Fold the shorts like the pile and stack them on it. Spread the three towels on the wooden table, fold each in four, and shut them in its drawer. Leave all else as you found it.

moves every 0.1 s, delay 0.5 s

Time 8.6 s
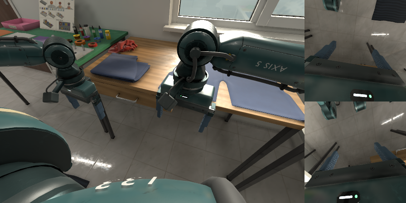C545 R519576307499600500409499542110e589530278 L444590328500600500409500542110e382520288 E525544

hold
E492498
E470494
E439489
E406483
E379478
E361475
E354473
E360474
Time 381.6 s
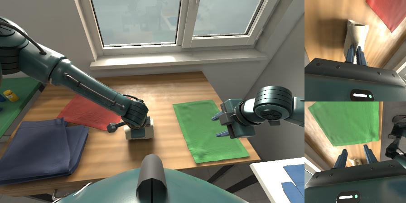C546 R560605318486593533507534406050e630553258 L486623327496591540492460591009e430526310 E500546

L501512487508500501500e505529500
L501511487507500501500e505527499
L501511487507500501500e505527498
L501510488507500501500e505528496
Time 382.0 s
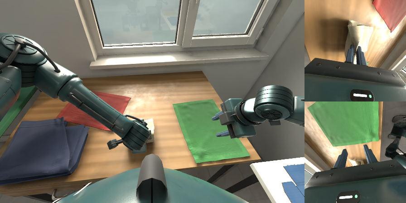C546 R560604318486593533507534406050e630553258 L486628321495586551492449586009e433535311 E500546

L501511488507499501500e507526496
L501511488507500501500
L501510488507500501500
L501509489506500500500
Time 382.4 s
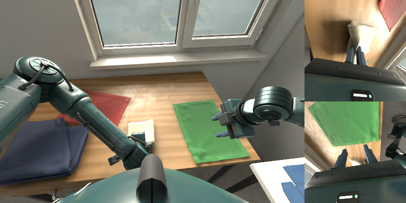C546 R560605318486593533507534406050e630553258 L487634315494580560493440580009e436547311 E500546

L500506493
hold
hold
hold
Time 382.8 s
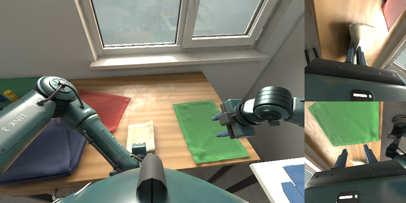C546 R560605318486593533507534406050e630553258 L488639310493573568493432573009e439559309 E500546

L500496504500499501514
L500493507500499501526
L500494507
L500495505501500500511
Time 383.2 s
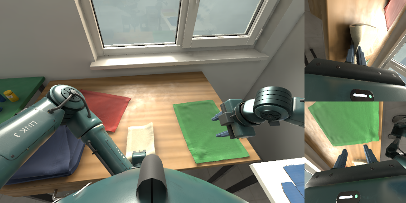C546 R560605318486593533507534406050e630553258 L488641306494570571493428570009e442563308 E500546

hold
L500499501500500500500
L500500500
L500500499
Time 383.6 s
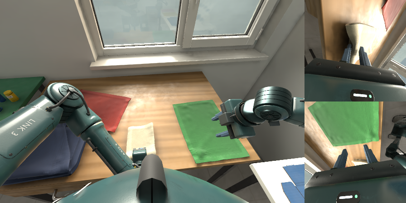C546 R560605318486593533507534406050e630553258 L488639308492570571493429570029e442562308 E500546

L501499493
L502498486
L502497483
L502495483499500500504e508503499
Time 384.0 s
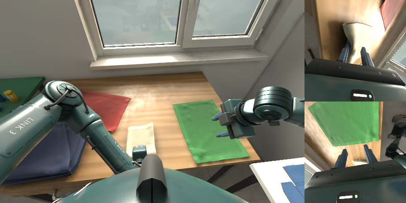C546 R560605318486593533507534406050e630553258 L488638309492570571493428569036e441561309 E500546

L500493487497500499500
L499489492494501498500
L496485497491501497500
L495481500490501496500
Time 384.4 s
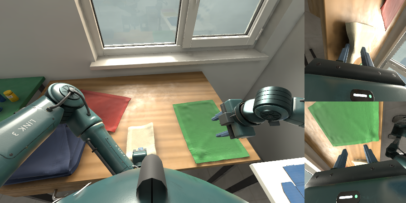C546 R560605318486593533507534406050e630553258 L488638305492570571493428569036e442562308 E500546

L493478500490501496500
L491476500489501496500e468470501
L489476501489501496500e464469498
L488478501490502496505e465470494
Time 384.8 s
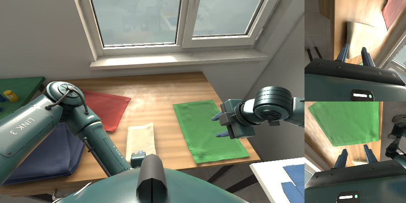C546 R560605318486593533507534406050e630553258 L488634300495574566492433574040e442561309 E500546

L488480502491505499500e468472492
L487482503493507502500e474472491
L485484505495510505500e478474490
L484485507495513508500e480472490
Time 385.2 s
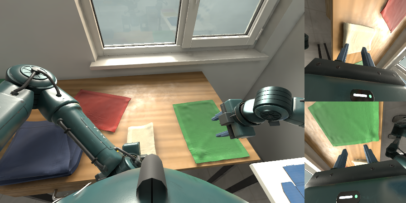C546 R560605318486593533507534406050e630553258 L485624300500585553490447584040e429550310 E500546

L482487508495514508500
L480488510496513508503
L478488511496513508500
L477488513496513508505
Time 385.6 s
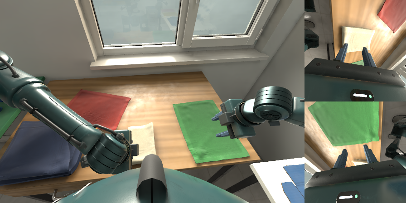C546 R560605318486593533507534406050e630553258 L479615301504591542497458591045e415537307 E500546

L475489514496514508500
L476491513496513508500
L485494508498508505500
L495498503
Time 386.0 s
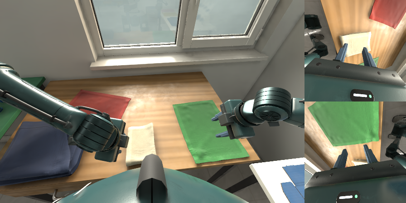C546 R560605318486593533507534406050e630553258 L471610305501594535521465592048e406526301 E500546

hold
hold
B500498498
B502493491
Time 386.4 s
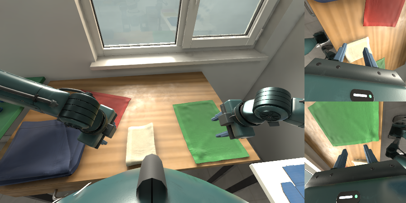C546 R560605318486593533507534406050e630553258 L461605311497595530541474587050e396518293 E500546

B505486481
R501501501500500500500 B507479471
B508473464
R501500500 B509469459
B510468456
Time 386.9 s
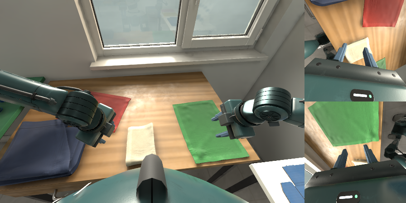C546 R560605318486593533507534406050e630553258 L460605311497595530542474587050e396518292 E500546

B510468456
B509469458
B508473463
B507478470
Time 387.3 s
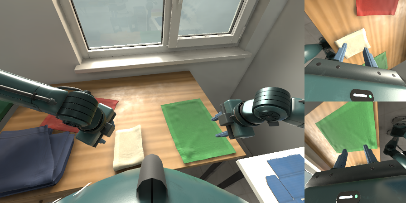C546 R560605318487593533507534406050e630553259 L460605311497595530542474587050e396518292 E500546

B505484478
B503491488
hold
hold
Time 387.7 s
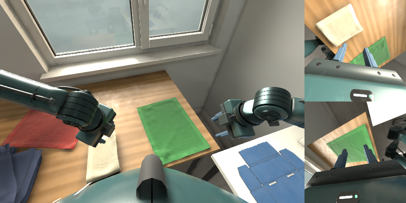C546 R560605318486593533507534406050e630553258 L460605311496595530542474587050e396518292 E500546

hold
hold
hold
R495503500499504501500 L503500510500502501500
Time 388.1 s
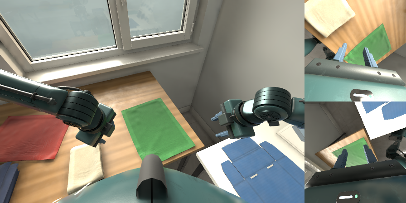C546 R560605318486593533507534406050e630553258 L460605311496595530542475587050e395518292 E500546

R490507500498508502500 L507501520500505503500
R486511501497512502500 L511502528500507504500
R483513500496514502500 L513503533499508505500
R481513500496515502500 L513504535499508505500
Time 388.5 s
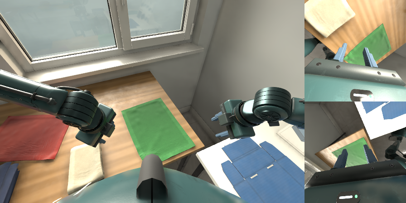C546 R560605318486593533507534406050e630553258 L460605311497595530542474587050e396518292 E500546

R481513500497515503500 L513504535500509505500
R481513500497515503500 L513506534500509505500e523502513
R481514500496515503500 L513507533500509505500e525504513
R482514500496515503500 L513508532500509505500e523506512
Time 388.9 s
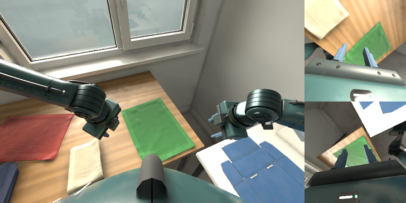C546 R556608318488594532496531405050e628557263 L463605318495595530549476584050e400518295 E500546

R482513500496515503500 L513508531500508504500e523508511
R481513500496515503500 L513508530501508504500
R481513500497515502500 L513510529501509505500
R481513500497515502500 L513512528500509504500
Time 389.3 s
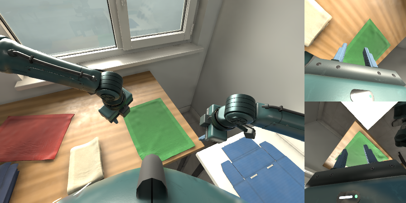C546 R548614318491595529473525407050e621565271 L469608334491595530561482577050e411518302 E500546

R481513500496515503500 L513513527499508503500
R481513499496515503500 L514516526499507503500
R481513500497515503500 L514520525499507503500
R481513500497515503500 L514523525499508503500
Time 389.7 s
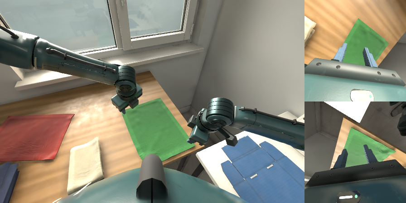C546 R539620318493597524451518415050e613572277 L475611348488594531572487568050e421522307 E500546

R481513500496515503500 L513525524499508503500
R481513500496515503500 L513527523499507503500
R482513500497514503500 L513527522499507503500
R486510500498511502500 L510522517500506502500
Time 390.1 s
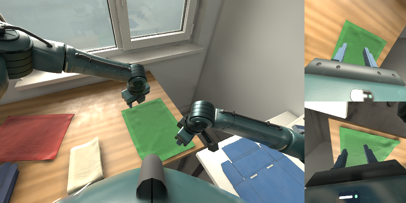C546 R531626318494598520431511428050e604580281 L481617360486594531580492559050e431529311 E500546

R490507500498508502500 L507515511500504501500
R495503500499504501500 L503508505
hold
R500500499500500500500 L500500501
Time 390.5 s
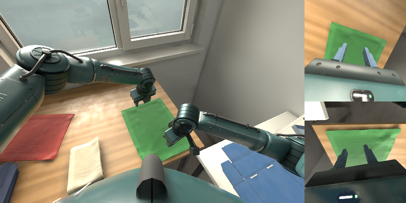C546 R522632318494599516416504446050e595586283 L487628371485594530587498549050e444542312 E500546

hold
R500500500
R500501500 L500501499
R500506500 L499506499
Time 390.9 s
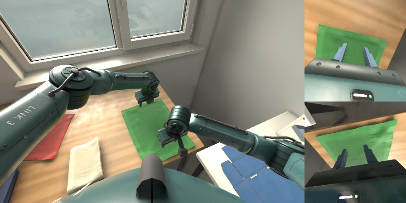C546 R518635319494599513410500457050e591589283 L490635376485594530590500543050e452551310 E500546

R499512500 L499511500e506505499
R499514500e500501499 L499514500
R499514500 L499514499
R500514500 L498515498
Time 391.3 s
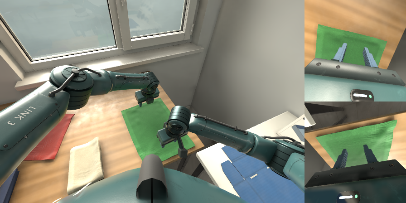C546 R518635318494599513410500457050e591589283 L490635377485594531590500543050e452551310 E500546

R499513499 L499513499
R500508500 L500508500500501500500
hold
hold
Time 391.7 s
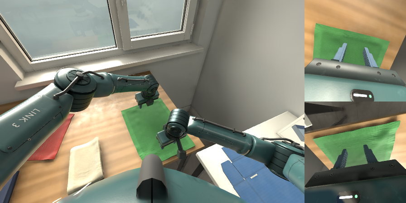C546 R518640318494599513410500457050e590590282 L490639377485594531590500543050e454553310 E500546

hold
R500500500 L500501500
R500502500 L499502500
R500503500 L499503501
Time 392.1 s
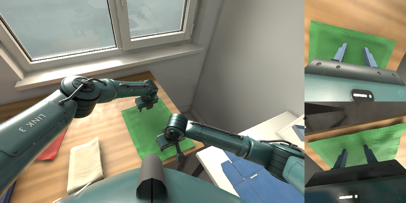C546 R517645318494599513410500457050e590591281 L489645376485594531590500543050e455557309 E500546

R499503500 L499503501
R499503500 L500504501
R500503501 L500504501
R500503501 L499504501
hold
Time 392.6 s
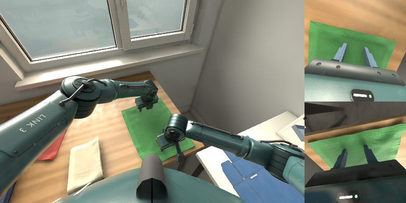C546 R518645318494599513410500457050e590592281 L489645376485594531590500543050e455557309 E500546

R500503500500500500490 L499504501500500500490
R500503500500500500490 L500504501500500500490
L500504500500500500490
R501504501500500500503 L500504499
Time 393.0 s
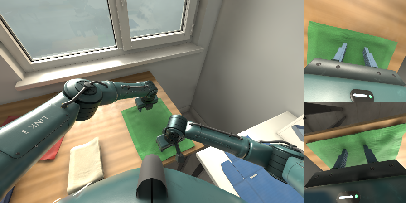C546 R517646319494599514410500457050e590592281 L489646377485594531590500543050e456559309 E500546

R501503501500500500493 L500504499500500500493
R501503500500500499490
L499505500
hold
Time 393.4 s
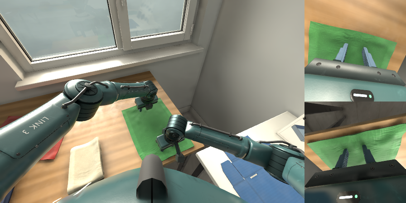C546 R517646319493599514410500457040e590592281 L489646378485594531590500543041e456559308 E500546

R501504500499500500493 L500504499499500500492
hold
L500505499500500500503
hold
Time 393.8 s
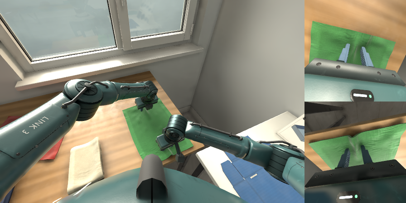C546 R517646319493599514410500457033e590592281 L489646377485594532590500543034e456559308 E500546

R501503500500500499492 L500504499499500500490
L499505499499500500490
R501504500
hold
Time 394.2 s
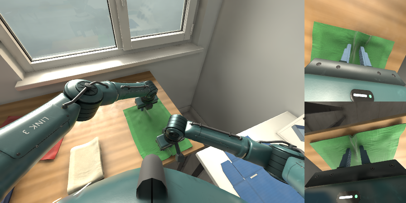C546 R517646319493599513410499457027e590592281 L489646377485594531590500543026e456559308 E500546

R501503500500500500492 L500504499499500500493
L500505499
R501504500
hold
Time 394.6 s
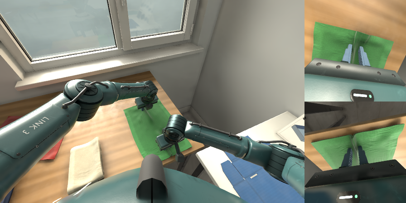C546 R517646319493599514410500457019e589592281 L489646378485594531590500543019e456559308 E500546

R501504500499500500495 L499505499500500500495
hold
R502503500
hold
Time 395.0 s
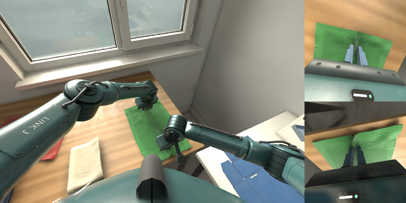C546 R517646319493599514410500456012e590592281 L489646378485594531590500543013e456559308 E500546

R502504501
hold
R502504500500501499500 L500504499
hold
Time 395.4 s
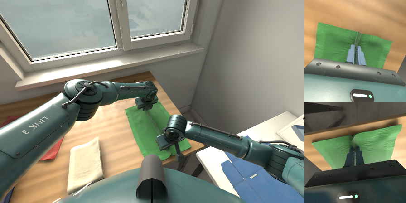C546 R517646319493599513410499456006e590592281 L489646378485594532590500543007e456559309 E500546

L500505500
R502503500
hold
R502504501
L500504499
hold
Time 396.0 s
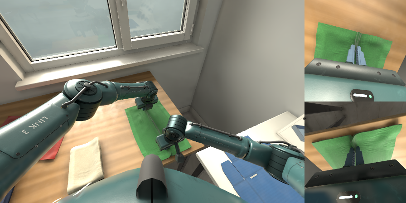C546 R517646319493599514410500457006e590592281 L489646377485594532590500543006e456559308 E500546

L500505499
hold
hold
hold
hold
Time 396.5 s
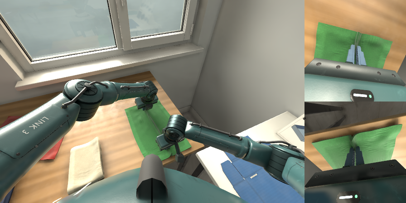C546 R517646319493599514410499457006e590592281 L489646378485594532590500543006e456559308 E500546

hold
hold
hold
R502503500
hold
R502504501
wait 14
L500505500
hold
hold
L500505499
hold
hold
hold
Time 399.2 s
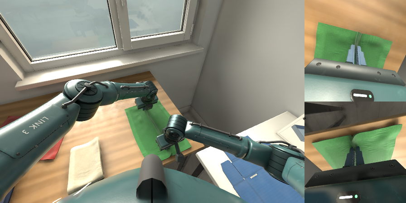C546 R517646319493599514410500457006e590592281 L489646378485594532590500543006e456559308 E500546

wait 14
R502501500 L500502499
R502498500 L500499499
R501494501 L500494500
R500488501 L500488500
R500482500 L500482500
R500479500 L500479500
R500477500 L500476501
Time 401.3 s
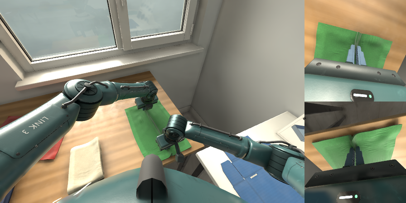C546 R517646319493599514410500457006e590592281 L489646377485594532590500543006e456559308 E500546

R500475500 L500475501
R499474500 L500474500
R499476500 L500475500e495481503
R499478501 L500478500e497482502
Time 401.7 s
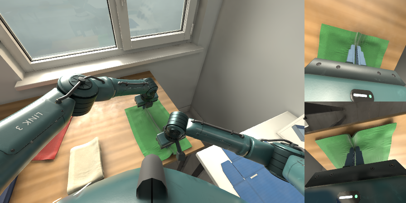C546 R517641319493599514410500457006e590591282 L489641377485594531590500543006e453555310 E500546

R500480501 L499481500
R501484502500498500500 L497484500500498500500
R503486504500496500500 L495486500500496500500
R505487507500493500500 L491487500499493500500
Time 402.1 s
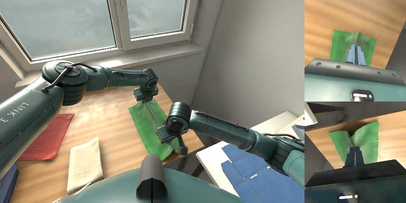C546 R517629318493599514410500457006e590587285 L489629377485594531590500543006e449545312 E500546

R507488511500490500500 L487488499499490500500
R508490515500487500500 L484489499500487500500
R509491517499485500500 L483491497500485500500
R509492518499484500500 L482492496500484500500
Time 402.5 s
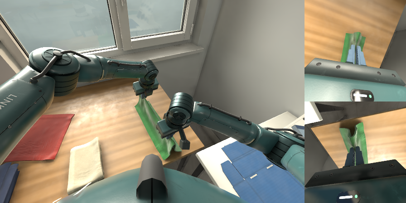C546 R517621319493599514410500456006e590585287 L488622377485594531590500544006e447541312 E500546

R508493519500484500500 L481492496500484500500
R508494520500484500500 L482494495500484501500e493492498
R507494522500484500500 L483496494499484501500e495493498
R506496522500485500500 L485496493499484500500
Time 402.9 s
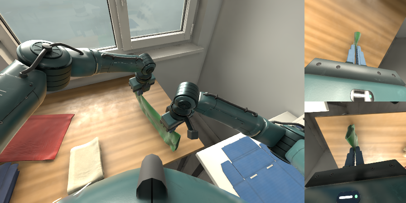C546 R520616324491599513418500443006e592581289 L483616377480594528582500557006e444537312 E500546

R505498521501485500500 L486498493500485500500
R504499520501486500500 L487499493500486501500
R503500519500487499500 L489500493500487501500
R502501519500487499500 L490500493500487500500
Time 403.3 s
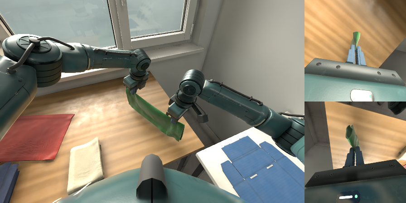C546 R524612332488599509434499425006e594576292 L475613375474594523566500575006e440534312 E500546

R502501519501487500500 L491500492500487500500
R501500519501488500500 L492501492501488500500
R500501518501488500500 L493501493501488500500
R500502518502488499500 L493501493501488500500e497496499
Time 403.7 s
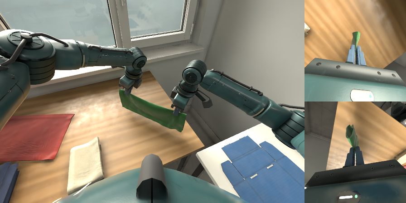C546 R526611341486599507453500412006e593572295 L468611372469594516547500588006e438533312 E500546

R499502519502488499500 L494502492501488500500
R498502519501489500500 L494502492501488500500
R498502518501489500500 L494504492501489500500
R498504517502489500500 L496504493501489500500
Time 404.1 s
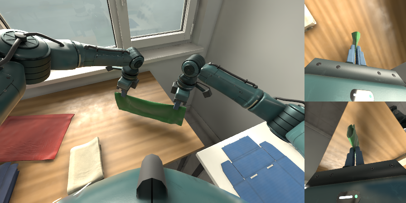C546 R527611350486599505471500404006e590570298 L464611368467594511529499596006e435532311 E500546

R497504516502490500500 L497504493501490500500
R498502510501494500500 L499502496501494500500
R500500503501498500500 L499501499500498500500
L500500500
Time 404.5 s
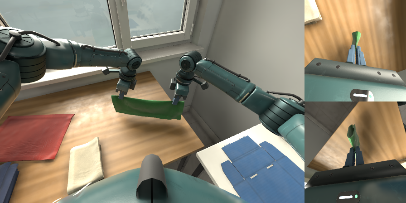C546 R526612358486599504489502401006e585567301 L462612365465594506511497599005e434531311 E500546

hold
hold
hold
hold
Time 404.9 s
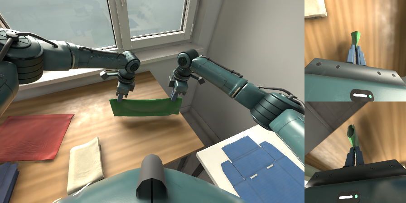C546 R525614364485599503503504400006e580566304 L460614362465594503497496600005e432532311 E500546

hold
hold
hold
R499506495502500500500 L501504494503500500500
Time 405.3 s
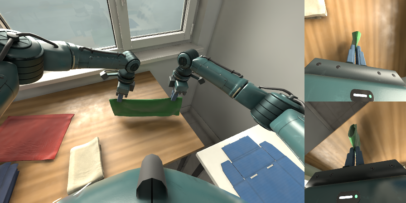C546 R525613365485599504503505400006e580566303 L460614362465594503497496600005e432532311 E500546

R499512490505500501500 L501509489506500500500
R500514488506500501500 L501513488508500500500
R500514487507500500500 L501515488508500500500
R500515487508499500500 L500515487508499500500e490507499
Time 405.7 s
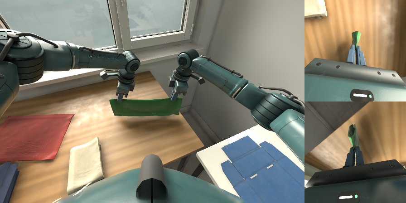C546 R525613365485599504503505400006e580566303 L460614362465594503497496600005e432532311 E500546

R501515487509499501500 L500515487509499500500
R501515486510500501500e519508485 L500515487510500501500
R501515485511500501500 L500515486511500501500e494507499
R500515485511500500500 L501514485511500501500e490513498
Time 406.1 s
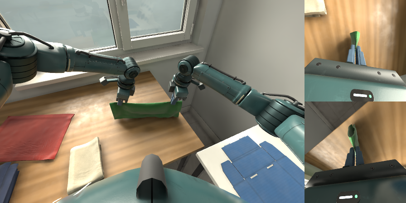C546 R525618361484598510503511401006e585570300 L461617359465593510497488599005e429531310 E500546

R500514485511500500500 L501514485511500500500e493514499
R500513485511500501500e507503491 L500513486511500500500e495514499
R501513485510500501500e511511483 L500513486511500500500e495518498
R501512486510499501500 L501512487510500500500e499518499
